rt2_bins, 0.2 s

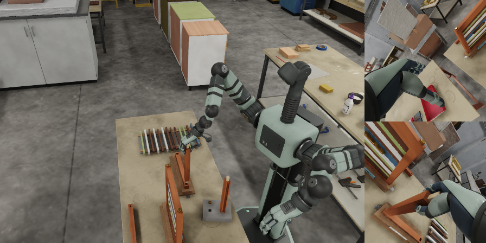R 454 -277 336, -1 0 -100, 94 -34 -1, 21, tips 13 22 104, 19 56 105, 5 56 105, -9 36 47. L 540 381 576, 0 0 -100, -95 33 1, 81, tips 13 10 103, 18 -89 104, 3 -89 105, -11 -90 102. Base. Camera 1109 677 1422, -43 -67 -61, -85 53 2

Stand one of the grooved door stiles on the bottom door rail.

0 129 128 124 128 128 128 235 128 128 128 128 128 128 128 128 128 128 128 128 128 128 128 128 128 128 0 128 128 128 128 128 128 128 128 128 128 128 128 128 128 128
